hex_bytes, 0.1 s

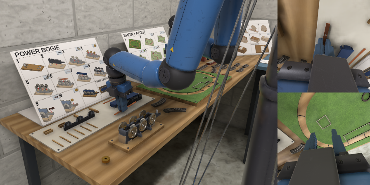R 181 343 1190, 0 100 0, 88 0 47, 40. L -65 430 900, 12 98 15, -79 0 62, 7. Base. Camera 460, 0 37 93, 100 0 0

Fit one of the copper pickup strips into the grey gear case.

80080080080080080093D84084A77780680B7FEFFF800800800
